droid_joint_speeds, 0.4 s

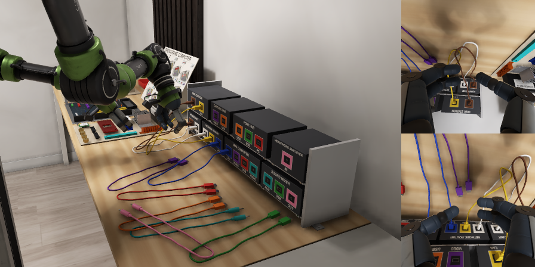R joints -50 15 80 -35 -110 -59, 431 97 895, 12 9 -99, -23 97 6, 29, tips 0 -24 130, 12 23 131, -12 22 131. L joints -26 -39 119 -52 -76 -40, 319 240 881, 57 0 -82, 0 100 0, 25, tips 0 21 129, 12 -21 131, -12 -20 130. Torso joints 736. Base. Camera 56 -936 1305, 39 85 -36, 91 -42 0

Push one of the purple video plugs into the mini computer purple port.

[0.05, 0.14, -0.51, 0.06, 0.11, 0.15, 0.77, 0.000, 0.000, 0.000, 0.000, 0.000, 0.000, 0.000, 0.000, 0.000, 0.00, 0.00, 0.00, 0.00, 0.00, 0.00, 0.81, 0.000, 0.000, 0.000, 0.000, 0.000, 0.000, 0.000, 0.000, 0.000, 0.000, 0.000, 0.000, 0.000]
